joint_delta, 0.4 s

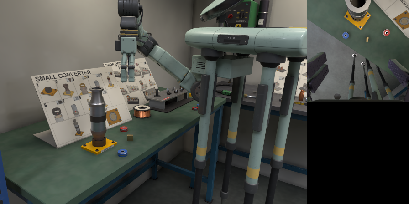R joints -36 124 -69 85 -56 110 -94, 235 458 278, 1 0 -100, 74 -67 0, 120. Torso joints 612. Base. Camera -463 1011 449, 69 -67 -28, -69 -72 3

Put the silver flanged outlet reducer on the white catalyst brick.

done
